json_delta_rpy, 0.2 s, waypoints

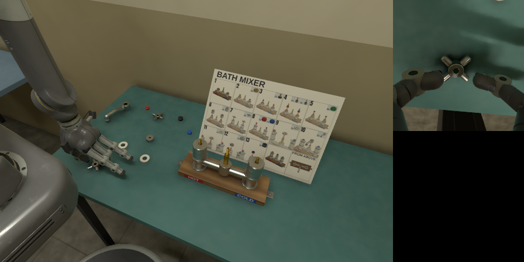R 320 177 31, 2 -8 -100, 28 -96 8, 38, tips 0 -32 158, 30 125 157, 0 29 160, -30 125 157. Camera 72 -367 661, 62 34 -70, 49 -87 1

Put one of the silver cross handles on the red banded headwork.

{"arm": {"position": {"x": -0.1, "y": -0.1, "z": -24.0}, "rotation": {"roll": 0.1, "pitch": 0.0, "yaw": -0.1}, "thumb": {"thumb_x": 0.0, "thumb_y": -0.1, "thumb_z": -0.1}, "index": {"index_x": 0.0, "index_y": 0.1, "index_z": 0.0}, "middle": {"middle_x": 0.0, "middle_y": 0.5, "middle_z": -0.1}, "ring": {"ring_x": 0.0, "ring_y": -0.6, "ring_z": 0.4}}}
